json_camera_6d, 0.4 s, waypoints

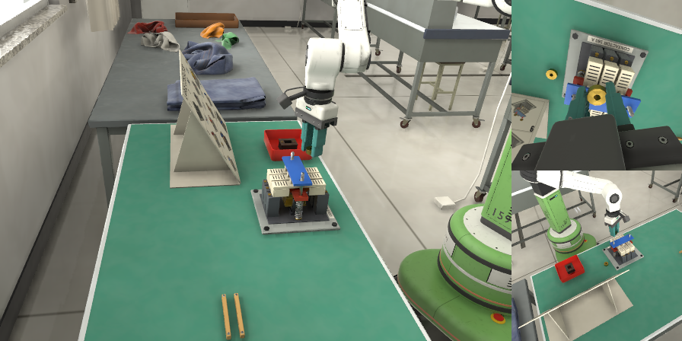R 136 -54 1074, -4 87 50, 56 43 -71, 26. Base. Camera 639, 4 -87 -49
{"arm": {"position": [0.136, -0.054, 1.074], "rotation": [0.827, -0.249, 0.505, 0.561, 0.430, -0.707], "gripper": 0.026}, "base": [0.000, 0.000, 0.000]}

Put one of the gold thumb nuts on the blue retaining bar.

{"arm": {"position": [0.112, -0.019, 1.013], "rotation": [0.554, -0.389, 0.736, 0.831, 0.309, -0.462], "gripper": 0.000}, "base": [0.000, 0.000, 0.000]}
